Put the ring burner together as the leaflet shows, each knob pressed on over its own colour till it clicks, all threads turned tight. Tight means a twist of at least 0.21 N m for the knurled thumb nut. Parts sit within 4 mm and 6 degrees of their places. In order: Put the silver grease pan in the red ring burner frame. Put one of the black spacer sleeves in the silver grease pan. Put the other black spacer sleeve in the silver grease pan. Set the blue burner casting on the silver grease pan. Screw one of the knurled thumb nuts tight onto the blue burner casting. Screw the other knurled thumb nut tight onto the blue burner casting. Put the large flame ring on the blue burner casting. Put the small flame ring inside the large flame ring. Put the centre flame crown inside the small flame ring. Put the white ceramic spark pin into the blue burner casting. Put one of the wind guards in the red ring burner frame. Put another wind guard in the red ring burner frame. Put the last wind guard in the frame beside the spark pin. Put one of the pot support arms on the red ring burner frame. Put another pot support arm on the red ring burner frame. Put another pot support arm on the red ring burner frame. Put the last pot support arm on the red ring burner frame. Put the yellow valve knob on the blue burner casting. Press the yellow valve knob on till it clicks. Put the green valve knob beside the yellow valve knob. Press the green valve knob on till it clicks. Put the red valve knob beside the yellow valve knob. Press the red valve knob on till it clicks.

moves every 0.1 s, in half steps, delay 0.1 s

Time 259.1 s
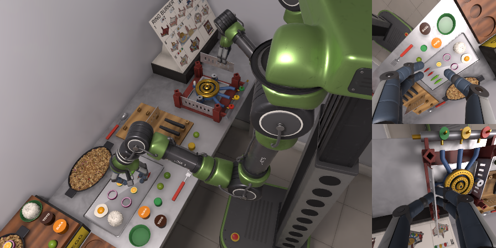C554 R528753519484598486455481413000t500494644i512507646m488506646e581719448 L441738361500600500404500472039t500528645i512472646m488473647e535718348

R504516494
R504512494
R503508497
hold
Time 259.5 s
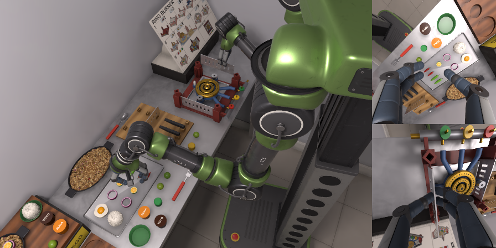C554 R528756519483598487455481413000t500494644i512507646m488506646e583718446 L441738361500600500404500472039t500528645i512472646m488473647e535718348

hold
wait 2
R501500497
R500504496
R500506494
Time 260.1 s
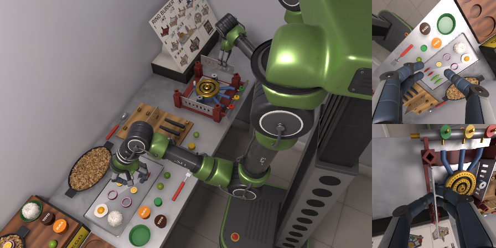C554 R528756519483598487455481413000t500494644i512507646m488506646e583718446 L441738361500600500404500472039t500528645i512472646m488473647e534718348

R500508494t500531478m500468479
R500510496
R500510496
R503508497
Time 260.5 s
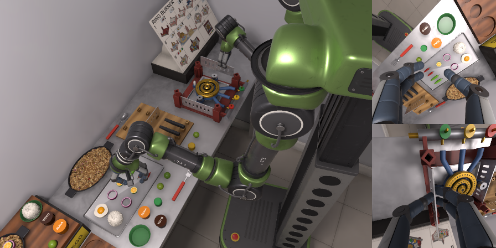C554 R528758518483598487455481413000t500494644i512507646m488506646e584718445 L441738361500600500404500472039t500528645i512472646m488473647e534718348

R503506497499500498500
R504504498498500496500
R502504499498500494500
R500506500498500494500
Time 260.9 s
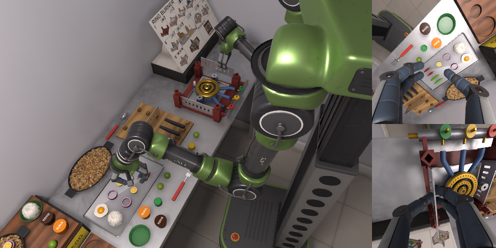C554 R528759518485598486455481413000t500494644i512507646m488506646e583718445 L441738361500600500404500472039t500528645i512472646m488473647e535718348

R498508501498500494500
R498512501498500494500
R498514501
R500516500
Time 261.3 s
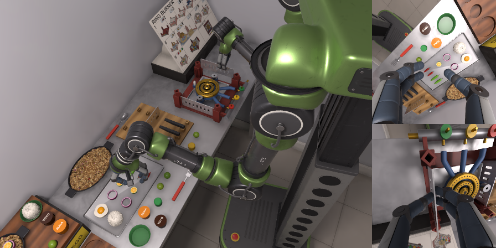C554 R527761518488598485454481413000t500494644i512507646m488506646e582718447 L441738361500600500404500472039t500528645i512472646m488473647e535718348

R500516500499500498500
hold
hold
hold
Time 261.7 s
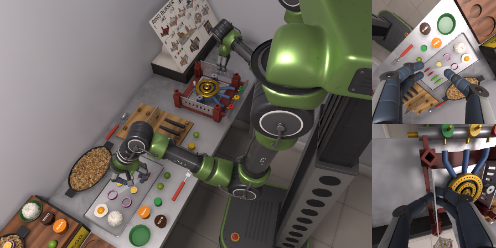C554 R527763518489598485454481413000t500494644i512507646m488506646e582718447 L441738361500600500404500472039t500528645i512472646m488473647e535718348

hold
R502508499
R502516499
R502528499
R502536499
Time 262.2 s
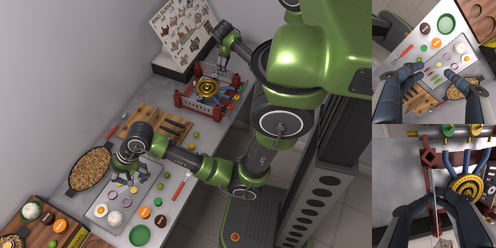C554 R527765518489598485454481413000t500494644i512507646m488506646e582718447 L441738361500600500404500472039t500528645i512472646m488473647e535718348

R502542499
R502542499
R502536499t500531479i500470481m500468478
R502528499
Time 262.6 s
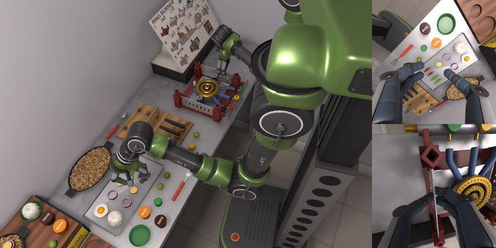C554 R527772518489598485454481413000t500494644i512507646m488506646e582718447 L441738361500600500404500472039t500528645i512472646m488473647e535718348

R502518499
R502510499
R502506499
hold
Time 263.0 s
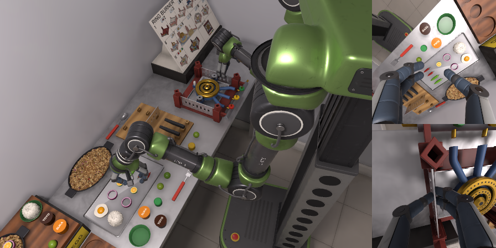C554 R527775518489598485454481413000t500494644i512507646m488506646e582718447 L441738361500600500404500472039t500528645i512472646m488473647e535718348

hold
hold
Rt500517491i500484492m500482491 L499506524499506498500t500492500i500505500m500506499
Rt500499500i500499500m500499500 L498516553499514498500t500491500
Rt500499500i500501500m500501500 L494528591498524496500t500496500i500505500
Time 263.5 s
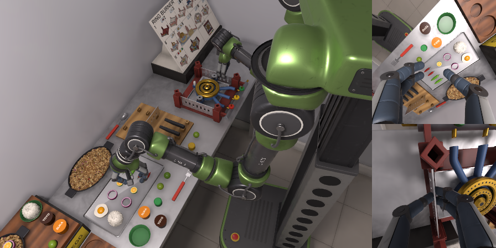C554 R527775518489598485454481413000t500493644i512507646m488507646e582718447 L441739363500600500404500474034t500525645i512474647m488475647e534718348

R502498499t500498500i500503500m500503500 L493538620498532494500t500496500i500505500m500505500
R502486499t500497500i500503500m500503500 L490542638497536493500i500505500
R500468500499506498500t500492500i500508500m500509500 L489544647497538493500t500497499i500502499m500502499
R491446499498530494500t500487501i500511500m500512500 L490546649499538492500t500485494i500511496m500511496
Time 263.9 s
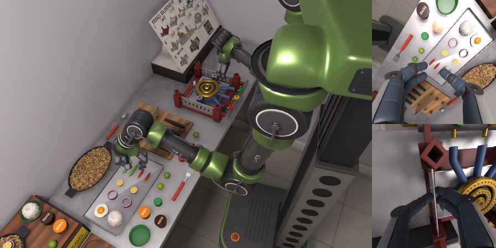C554 R527773518489598485454481413006t500488644i512511646m488511647e582718447 L438746384504600497400504493022t500520645i512480646m488480646e529717353

R479434502497556493500t500490501m500510500 L490546649499538492500t500496499i500504499m500504499
R460438514500580494500 L490546649501538491500t500488495i500510497m500510497
R440450533506594500500 L490546649501538491500t500508503i500496502m500496502
R418460559515596511500 L490546649501538491500
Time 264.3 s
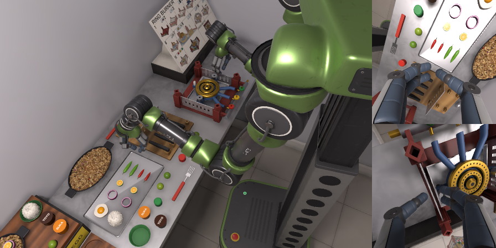C554 R522764520487599489425483436025t500479645i512520646m488521647e576718454 L436753408508600495401509513005t500510641i512488644m488488644e520713362

R403466581523592523500 L490546649503540490500t500509504m500494503
R396468590523590534500 L490544649503540490500
R394468589520590544500 L490546645503538490500
R399470576512592551500 L491552631503534492500
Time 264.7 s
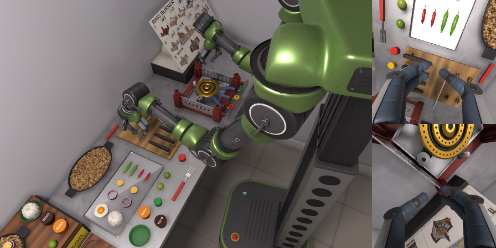C554 R507760532474596508407477472025t500479645i512521646m488521647e568717462 L434760429512599493406514532020t500519645i512482646m488482647e513709371

R407470562503592555500 L494558613503530492500
R417472545492594555500 L496552575
R426470530483592554500 L499540539
R437472515476592551500 L501524513
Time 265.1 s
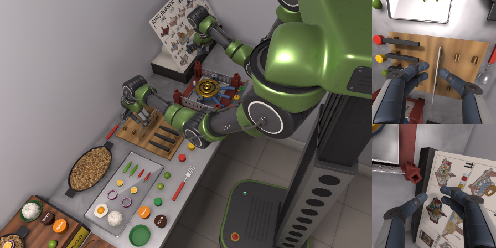C554 R490755543455585529418448524025t500479645i512521646m488521647e560715470 L433770447515598491413518546020t500519645i512482646m488482647e503698385

R445472503468592548500
R455474490459592543500
R463474483452590537500 L500500496
R472474473444590532500
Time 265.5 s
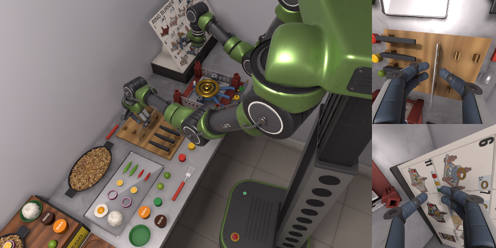C554 R482751543452580537450441563025t500479645i512521646m488521647e559714472 L433771447515599492413517546020t500519645i512482646m488482647e503698385

R480474463439588525500
R491472452433588517500 L501498497
R501470444428586510500
R514468434426586500500
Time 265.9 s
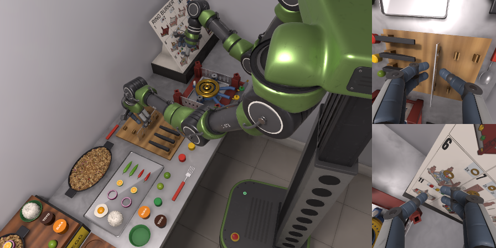C554 R479747537460587530502468595025t500479645i512521646m488521647e558713474 L433771447515599492413517546020t500519645i512482646m488482647e503698385

R529466428427586491500
R545466421431586481500
R558466420438586471500
R558468424449590465500
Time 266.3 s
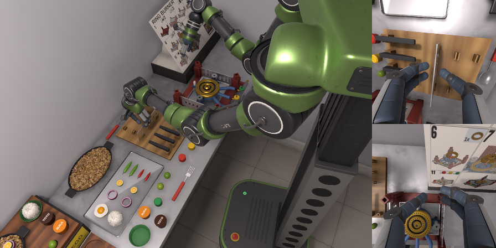C554 R484743527474596513541498591025t500479645i512521646m488521647e559714473 L433771447515599492413517546020t500519645i512482646m488482647e503698385

R549468435461596464500
R525468451473602472500
R502470469486606482500
R482478482494606490500
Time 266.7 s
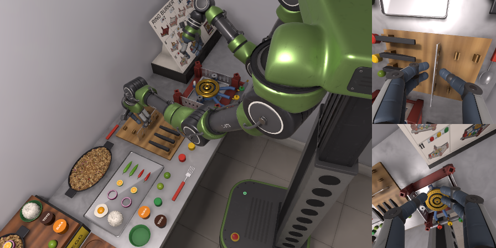C554 R491738517497600500585503552025t500479645i512521646m488521647e563716468 L433771447515599492413517546020t500519645i512482646m488482647e503698385

R474492489498600496500
R478504494500572500500
R488514496
R497514497
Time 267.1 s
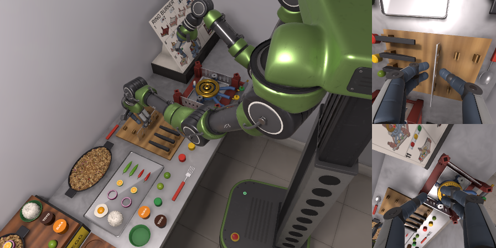C554 R487738516499600500599501511025t500479645i512521646m488521647e564716464 L433771447515599492413517546020t500519645i512482646m488482647e503698385

hold
hold
hold
hold
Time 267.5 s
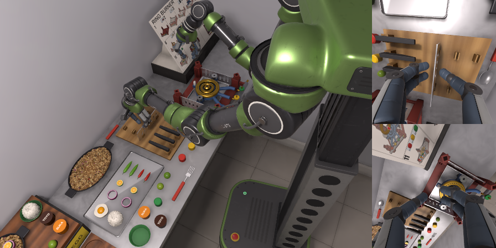C554 R487739516499600500600501508025t500479645i512521646m488521647e565717463 L433771447515599492413517546020t500519645i512482646m488482647e503698385

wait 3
R502496495
hold
hold
R501498497
hold
hold
L504508498500502500500t500495500i500504501m500505500
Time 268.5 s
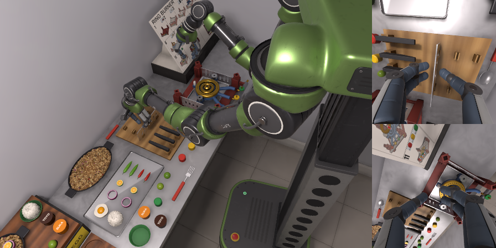C554 R487739516499600500600501508025t500479645i512521646m488521647e565717463 L433771447515599492413517546020t500519645i512482646m488482647e503698385

L504518498
L504528498t500495500i500504500m500506500
L504530498t500495500i500506500m500506500
L503524497t500495500i500506500m500506500
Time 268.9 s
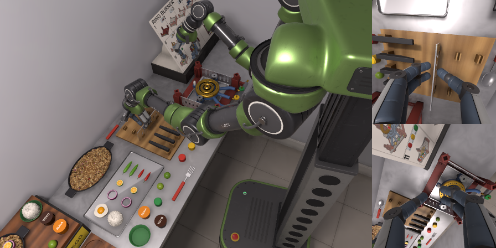C554 R487739516499600500600501508025t500479645i512521646m488521647e565717463 L433774447515598492413517547011t500514645i512486647m488487647e502697386

Lt500495500m500506500
Lt500495500i500506500m500506500
Lt500495500i500506500
Lt500493497i500506497m500507497
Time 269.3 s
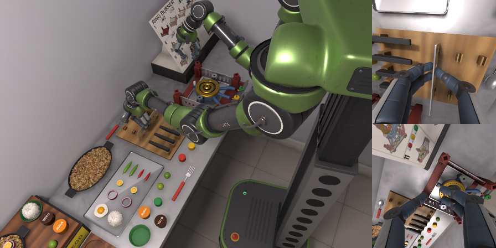C554 R487739516499600500600501508025t500479645i512521646m488521647e565717463 L434777447515599492413517547000t500509646i512492648m488492648e502697386

Lt500479487i500517491m500518490
Lt500467475i500527483m500528482
L501496497t500465472i500529481m500530480
L502486499t500466474m500531480
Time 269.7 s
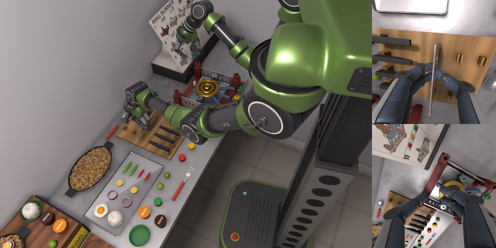C554 R487739516499600500600501508025t500479645i512521646m488521647e565717463 L434777447515598492413517547000t500506644i512493646m488493646e502697386

L504470500t500467476i500529482
L519444503502500499500
L539420506
L570414512503500497500
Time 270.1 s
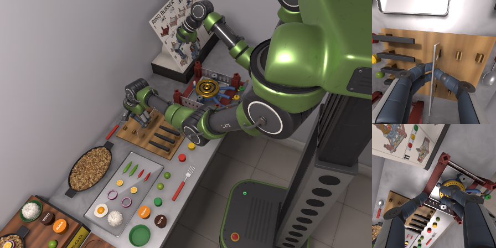C554 R487739516499600500600501508025t500479645i512521646m488521647e565717463 L435772448515599492413517547000t500506644i512493646m488494646e503698386

L596416517503500497500
L612422521504500494500
L619426522
L622430523504500494500
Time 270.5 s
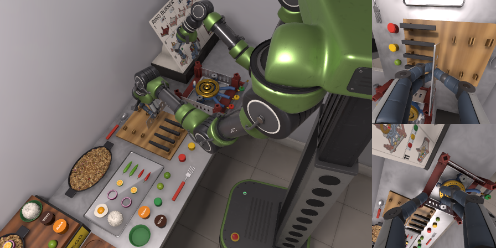C554 R487739516499600500600501508025t500479645i512521646m488521647e565717463 L451757452517598494414517548000t500506644i512493646m488494646e514705381

L618438523504500494500
L589462516
L553488508
L524502501
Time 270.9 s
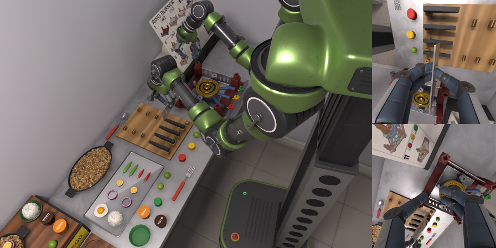C554 R487739516499600500600501508025t500479645i512521646m488521647e565717463 L466750455519598496414518548000t500506644i512493646m488494646e520708380

hold
L504502498
hold
hold
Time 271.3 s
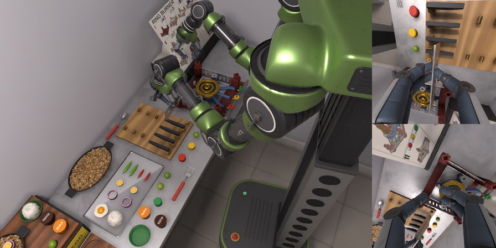C554 R487739516499600500600501508025t500479645i512521646m488521647e565717463 L467751455519598496414519548000t500506644i512493646m488494646e522709380

R503498497
B500499500
B499494500
B497483500
B494470500
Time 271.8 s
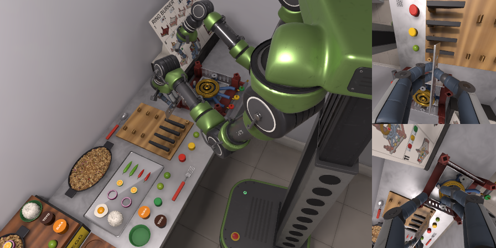C554 R488738517499600501600501508025t500479645i512521646m488521647e566717466 L468751457520598496414519548000t500506644i512493646m488494646e523709383

B492460499
B491452499
Lt500468477m500532479 B491447499
B490446499
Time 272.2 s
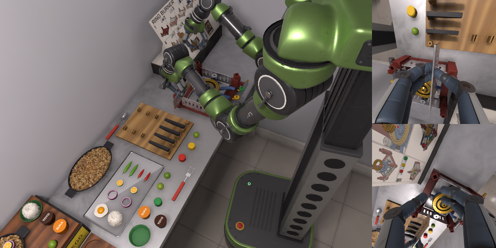C554 R499739537498600500600501508025t500479645i512521646m488521647e576717484 L479751476519598496414519548000t500506644i512493646m488494646e532709401

B490448499
B491453500
B493460500
B494469499
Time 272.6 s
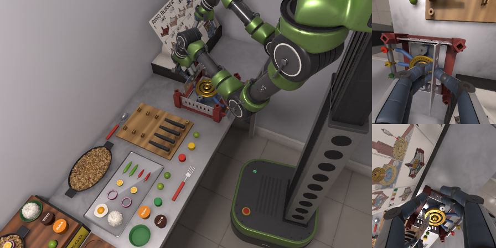C554 R509739556498600500600502508025t500479645i512521646m488521647e586717503 L489751496519598495414519548000t500506644i512493646m488494646e542709419

B496480499
B499492500
hold
hold
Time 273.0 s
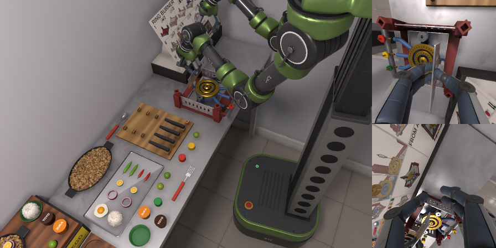C554 R512739561498600500600502508025t500479645i512521646m488521647e589717508 L492751501519598495414519548000t500506644i512493646m488494646e545709424

hold
hold
hold
hold
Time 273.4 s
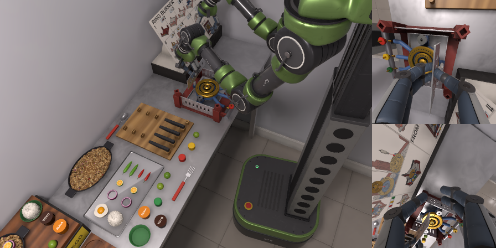C554 R511739560499600501600501508025t500479645i512521646m488521647e588717508 L491751500519598496414519548000t500506644i512493646m488494646e545709424

hold
hold
hold
hold
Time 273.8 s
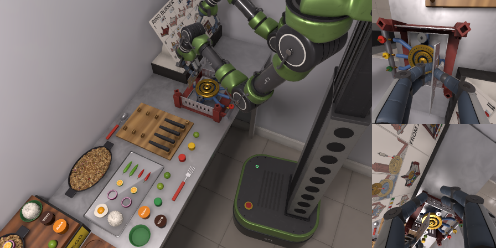C554 R511739560499600500600501508025t500479645i512521646m488521647e588717508 L491751500519598496414519548000t500506644i512493646m488494646e545709424

hold
hold
L455482512
L416470522t500469478i500530481m500532478
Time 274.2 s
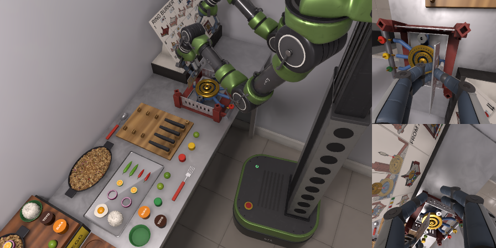C554 R511739561499600500600501508025t500479645i512521646m488521647e588717508 L491751500519598496414519548000t500506644i512493646m488494646e545709424

L406482524
L429508516500498500500
L462518507
hold
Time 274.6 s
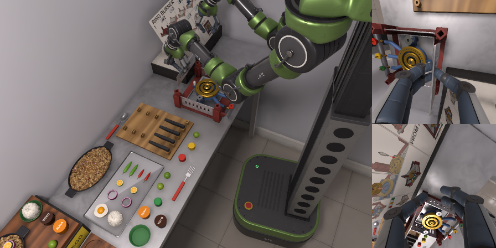C554 R511739561499600500600501508025t500479645i512521646m488521647e588717508 L478750504520598495414520548000t500507644i512493646m488494646e537703430

hold
hold
hold
hold
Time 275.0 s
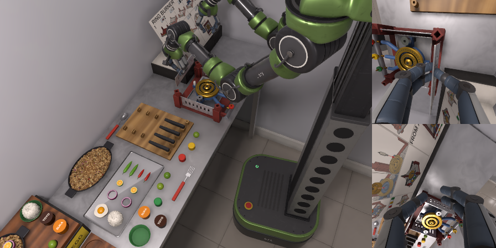C554 R511739560498600500600502508025t500479645i512521646m488521647e589717508 L477751504519598496414519548000t500507644i512493646m488494646e536702431

hold
hold
L503506497502500499500
L505516496502502499500
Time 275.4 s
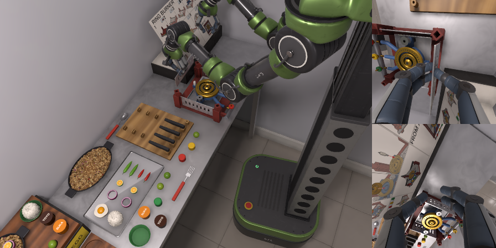C554 R511739561499600500600501508025t500479645i512521646m488521647e588717508 L477751504519598496414519548000t500507644i512493646m488494646e536702431

L506524493501502497500
L504526494501502497500
L504522494
L503516497
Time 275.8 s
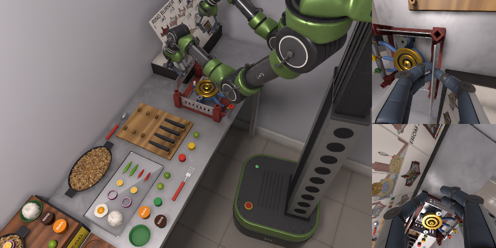C554 R511739560499600500600501508025t500479645i512521646m488521647e588717508 L477756503521598496415520548000t500507644i512493646m488494646e536703430

L503510497502500499500
hold
hold
L501498497
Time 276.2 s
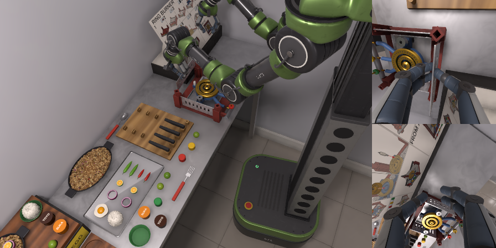C554 R511739560499600500600501508025t500479645i512521646m488521647e588717508 L477757503521598496415520549000t500507644i512493646m488494646e536703430

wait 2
L505498496
L508500494499502498500
L508504494t500469479m500533477
L508508494
L507510495500500500500
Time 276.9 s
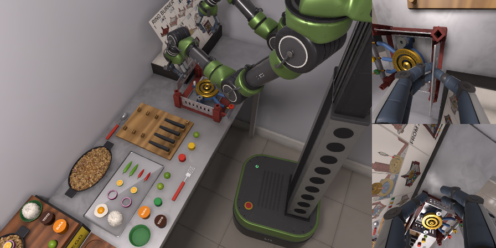C554 R511739560499600500600501508025t500479645i512521646m488521647e588717508 L478757503521598496415521549000t500507644i512493646m488494646e536703430

L505510496
L502508495
L500506496498500501500
L500504496497500503500
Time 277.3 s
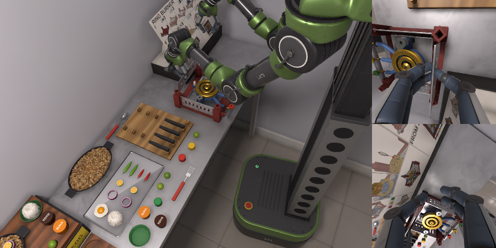C554 R511739560499600500600501508025t500479645i512521646m488521647e588717508 L479759503522598496415521549000t500507644i512493646m488494646e537703429

L501504497495500504500
L502504499495500504500
L503506501494500502500
L503510501494500502500
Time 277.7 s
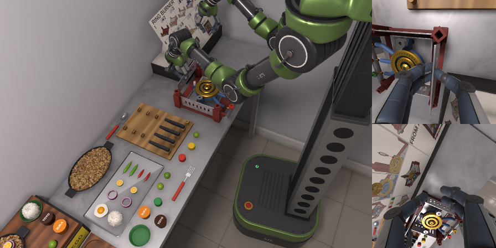C554 R511739561499600500600501508025t500479645i512521646m488521647e588717508 L479760503520598494415521549000t500507644i512493646m488494646e537703430

L503514501
L503516501
L502516499
hold
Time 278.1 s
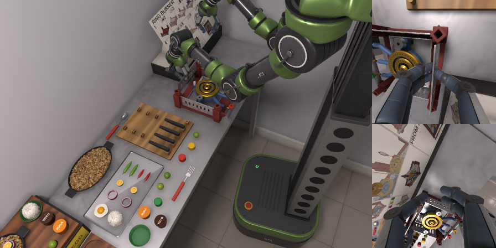C554 R511739560499600500600501508025t500479645i512521646m488521647e588717508 L479763503519598491415521548000t500507644i512493646m488494646e537702432

hold
hold
hold
L503506497
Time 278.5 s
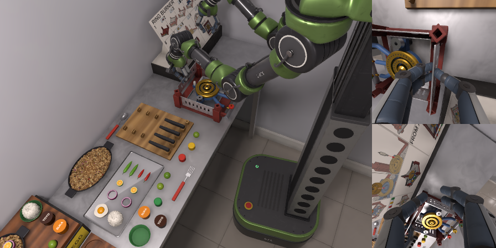C554 R511739560499600500600501508025t500479645i512521646m488521647e588717508 L479764503519598491415521548000t500507644i512493646m488494646e537702432

L503516497
L501528497
L501536497
L501540497499500503500
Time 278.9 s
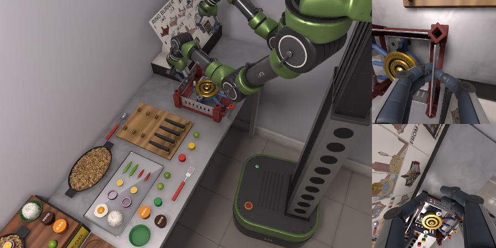C554 R511739560499600500600501508025t500479645i512521646m488521647e588717508 L479768503519598491415521548000t500507644i512493646m488494646e536702432

L501540497
L501534497
L501526497
L501518497
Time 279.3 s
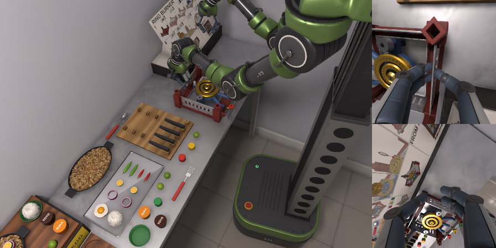C554 R511739560499600500600501508025t500479645i512521646m488521647e588717508 L479774503518598490415521548000t500507644i512493646m488494646e536701433

hold
L501504497
hold
Lt500469480m500533476
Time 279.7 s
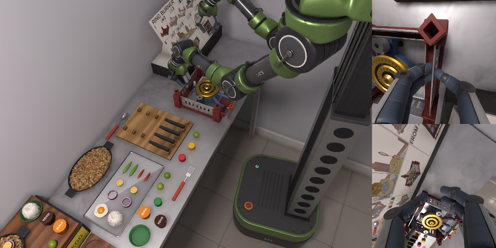C554 R511739560499600500600501508025t500479645i512521646m488521647e588717508 L479775503518598490415521548000t500507644i512493646m488494646e536701433

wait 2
Lt500483491i500516492m500518490
L501500497500502500500t500500499i500501500m500500501
Lt500501500i500499500m500499500
L501496497t500502500i500498500m500498500
L501484497t500503500i500497499m500497499
L500462496t500508500i500492499m500491499
